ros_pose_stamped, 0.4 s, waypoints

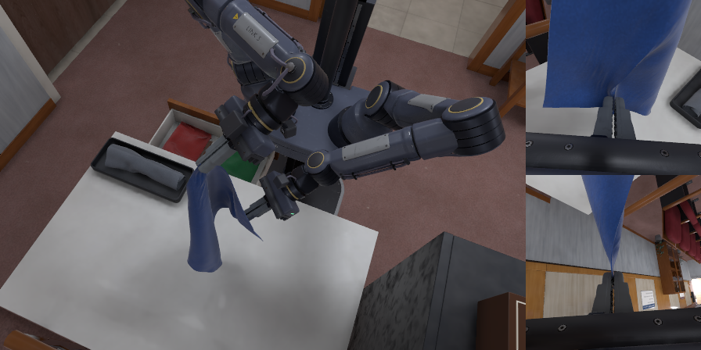R 527 -119 1356, 62 -54 -57, 65 76 0, 2. L 477 -53 1062, 57 -61 -56, -73 -68 0, 3. Base. Camera 809 70 1940, -45 -13 -88, -36 93 5
right_pose: {position: {x: 0.5267, y: -0.1189, z: 1.3561}, orientation: {x: 0.309, y: 0.831, z: -0.161, w: 0.433}}
right_gripper: {position: 0.0020}
left_pose: {position: {x: 0.4769, y: -0.0527, z: 1.0621}, orientation: {x: 0.810, y: -0.350, z: 0.432, w: 0.188}}
left_gripper: {position: 0.0026}
base: {forward: 0.0000, left: 0.0000, turn_left: 0.000}

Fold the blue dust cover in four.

right_pose: {position: {x: 0.5267, y: -0.1188, z: 1.3562}, orientation: {x: 0.309, y: 0.831, z: -0.161, w: 0.433}}
right_gripper: {position: 0.0000}
left_pose: {position: {x: 0.4771, y: -0.0523, z: 1.0628}, orientation: {x: 0.811, y: -0.352, z: 0.429, w: 0.185}}
left_gripper: {position: 0.0206}
base: {forward: 0.0000, left: 0.0001, turn_left: 0.000}
